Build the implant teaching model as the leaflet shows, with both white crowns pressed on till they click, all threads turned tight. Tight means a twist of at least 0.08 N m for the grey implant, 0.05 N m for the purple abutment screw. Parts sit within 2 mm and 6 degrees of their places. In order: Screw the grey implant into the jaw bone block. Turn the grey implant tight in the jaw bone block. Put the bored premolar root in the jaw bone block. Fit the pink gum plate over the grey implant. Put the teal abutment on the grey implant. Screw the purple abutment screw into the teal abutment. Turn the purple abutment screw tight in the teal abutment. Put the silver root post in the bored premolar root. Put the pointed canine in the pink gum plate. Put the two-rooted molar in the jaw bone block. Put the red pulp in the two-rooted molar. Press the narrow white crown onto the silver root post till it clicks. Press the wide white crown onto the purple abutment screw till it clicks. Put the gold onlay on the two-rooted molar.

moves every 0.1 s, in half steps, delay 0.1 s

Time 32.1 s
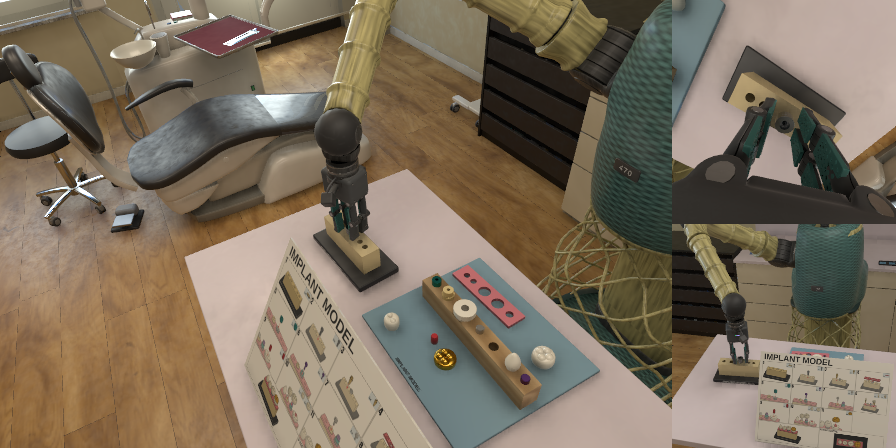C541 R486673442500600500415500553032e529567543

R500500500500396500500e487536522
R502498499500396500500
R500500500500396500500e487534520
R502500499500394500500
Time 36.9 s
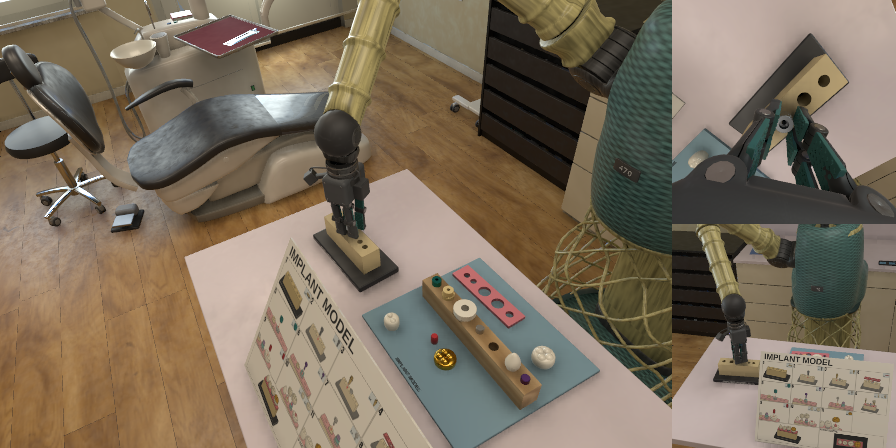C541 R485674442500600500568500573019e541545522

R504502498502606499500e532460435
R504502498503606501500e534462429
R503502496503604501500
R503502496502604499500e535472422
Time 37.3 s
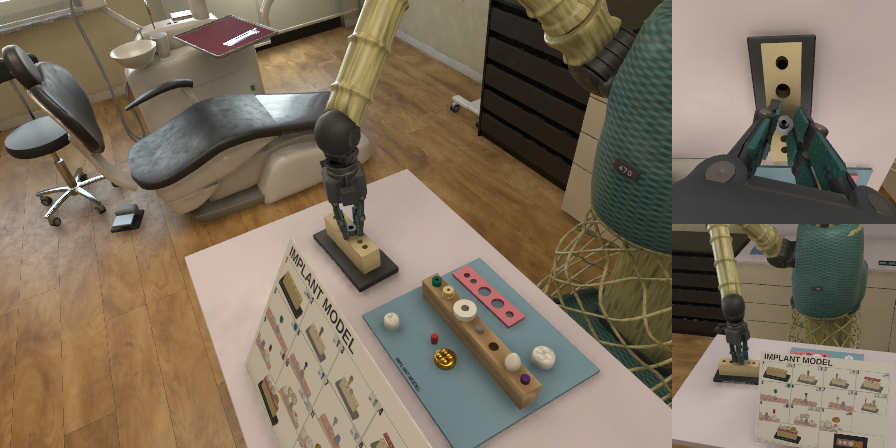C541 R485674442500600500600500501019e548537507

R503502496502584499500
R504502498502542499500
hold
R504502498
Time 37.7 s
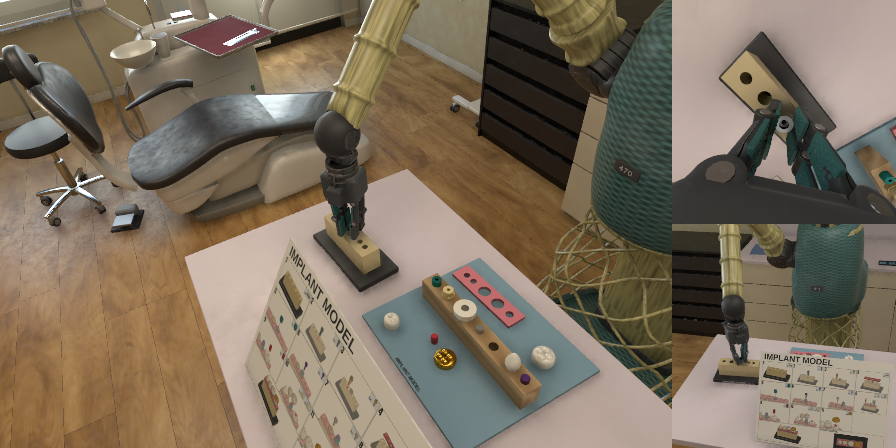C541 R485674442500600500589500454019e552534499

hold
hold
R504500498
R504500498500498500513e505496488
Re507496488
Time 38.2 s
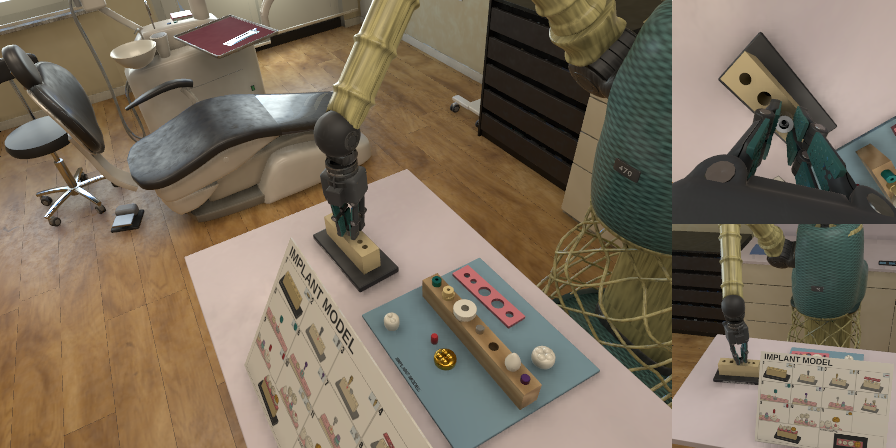C541 R485674442500600500589500454025e553534498

R503498496
hold
R500500500500480500500
R500500500500436500500e475516548
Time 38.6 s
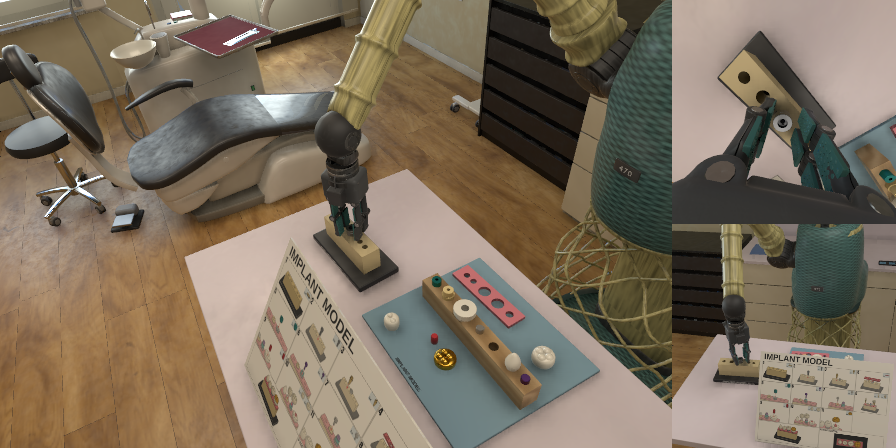C541 R486674442500600500591500460032e553534498

R500500500500402500500
R499500503499392498500e461532575
R500500500499392498500e460536578
R501498497498392501500e462540572
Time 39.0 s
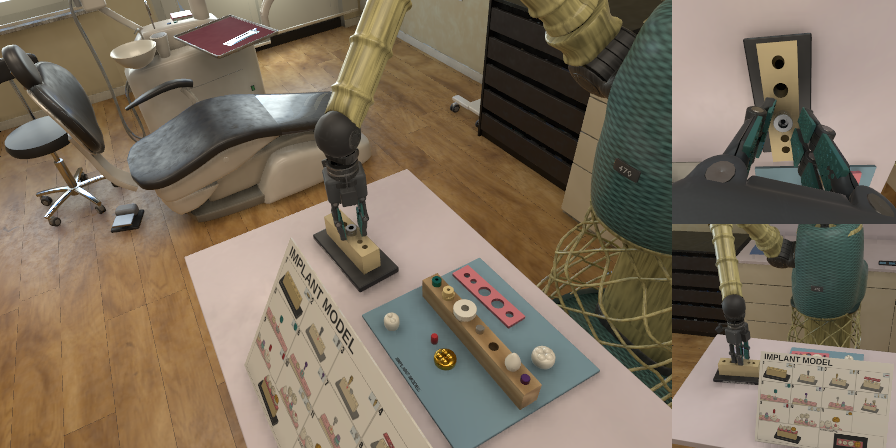C541 R486674442500600500593500537032e545541514

R500500500498392501500
R500500500500394500500e468544561
R500500500499394498500
R500500500499392498500e469548555
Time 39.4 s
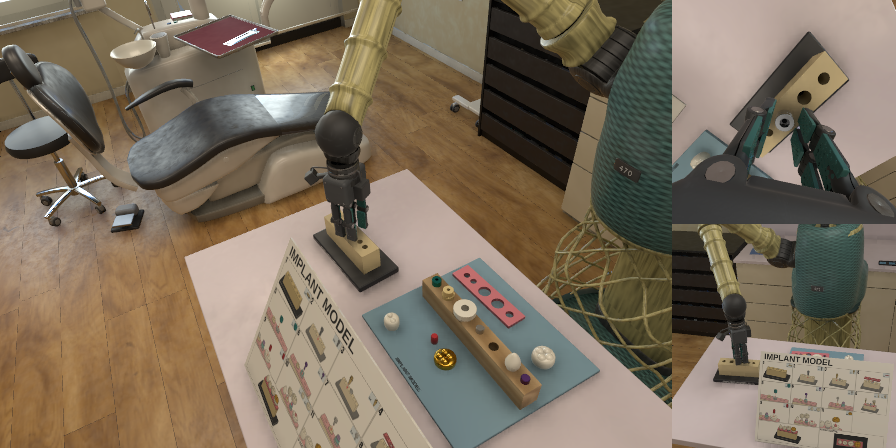C541 R486674442500600500536500593032e538550528

R500500500500392500500
R502500499500392500500e475546544
R501500497500392500500
R500500500499392498500e478546537
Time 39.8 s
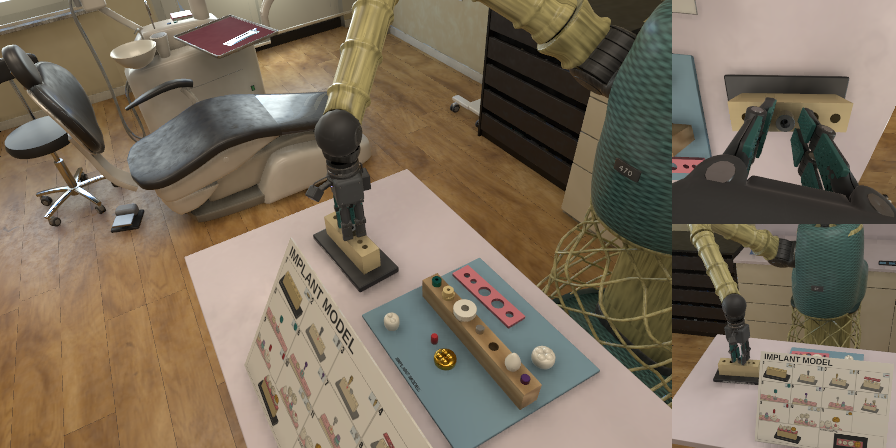C541 R486674442500600500455500589032e532560537

R500500500499392498500
R500500500500392500500e484542530
R501498497498394501500
R502500499499396498500e486538525
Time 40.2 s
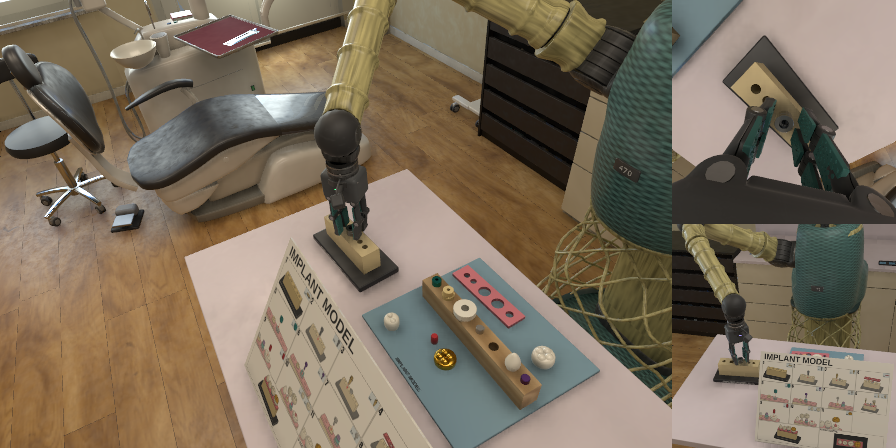C541 R486674442500600500404500527032e528569544

R500500500500412500500
R500502500500454500500
R502500499500488500500
hold
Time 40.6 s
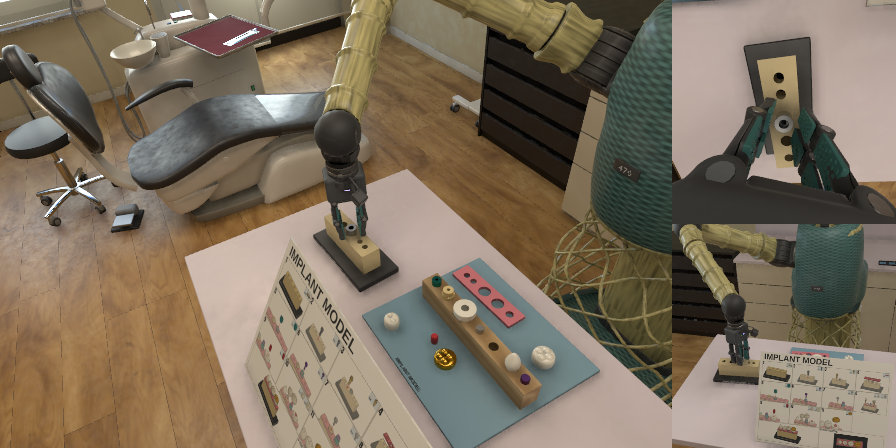C541 R486674442500600500401500487032e527573546

hold
R500500500500500500485
hold
hold
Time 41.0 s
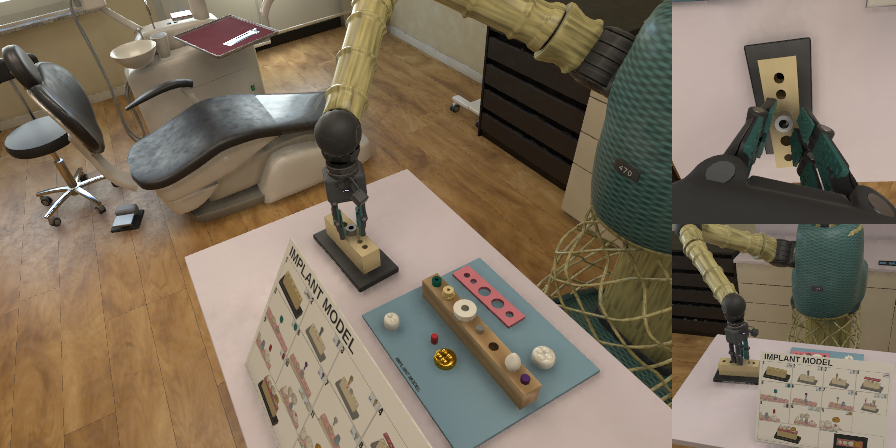C541 R486674442500600500401500487021e527573546

R501500497500500500494
R501500497500516500500
R501500497500558500500e505486493
R501500497500592500500
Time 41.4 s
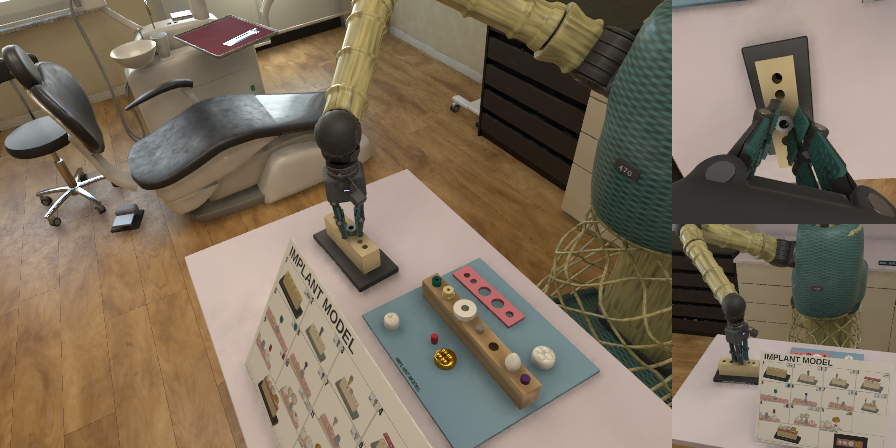C541 R486674442500600500400500506020e527571545

R502500499500602500500e514466479
R502500499501604502500e515464477
R502500499503606501500
R501500497502608499500e517458467
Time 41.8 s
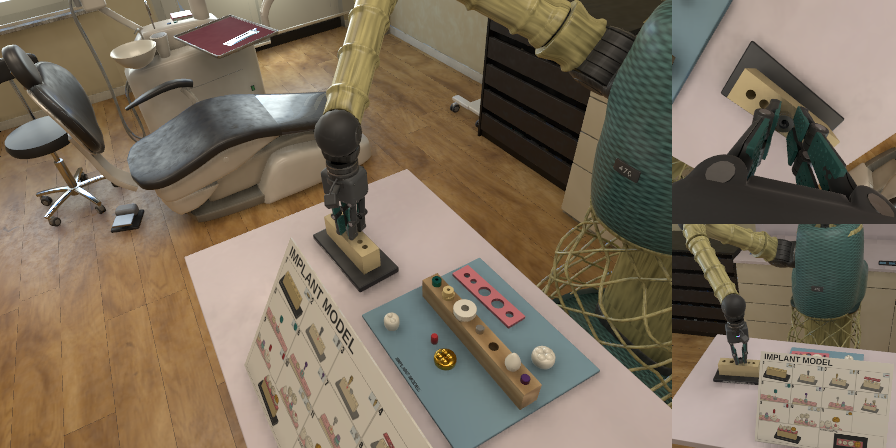C541 R486674442500600500435500576020e531563540

R501500497500608500500
R501500497501608502500e521456461
R503500496503608501500
R503500496502608499500e526454454
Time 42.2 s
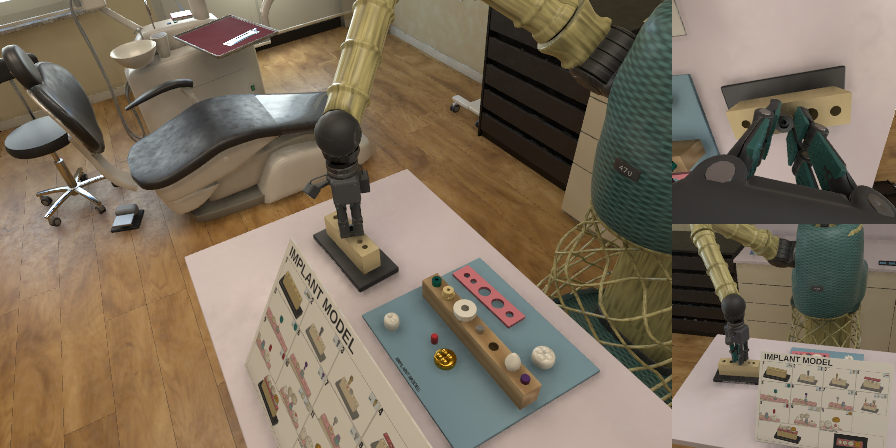C541 R486674442500600500513500599020e535554531

R503500496500608500500
R504500498500608500500e531456445
R503500496503610501500e532458439
R503500496503610501500
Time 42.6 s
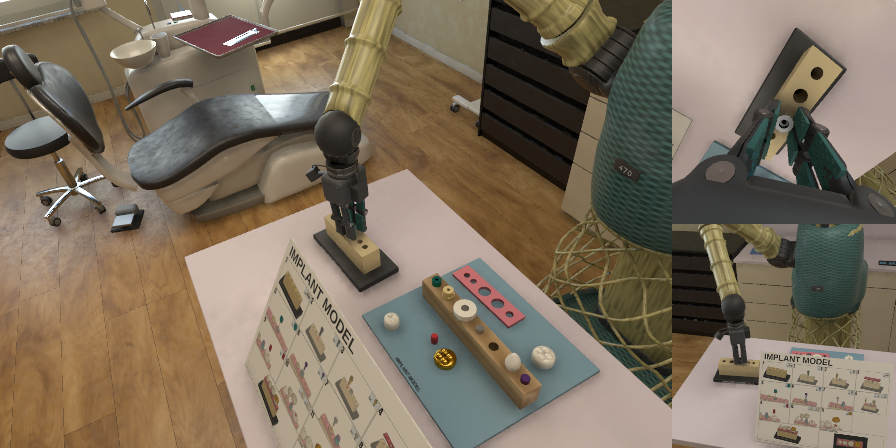C541 R485674442500600500582500558020e542544520

R503498496502610499500e536458429
R504498498502610499500
R504500498500610500500e537468426
R504500498501598502500
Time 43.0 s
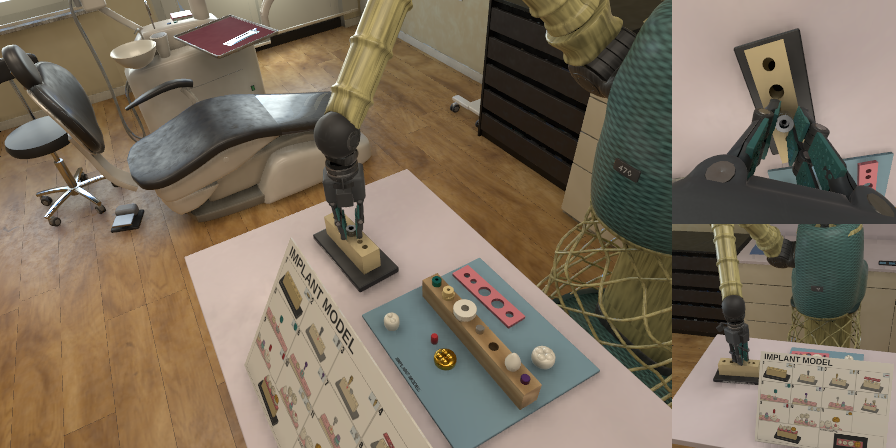C541 R485675442500600500598500478020e550536504

R503498496502558499500e520486459
R504498498502520499500
hold
hold
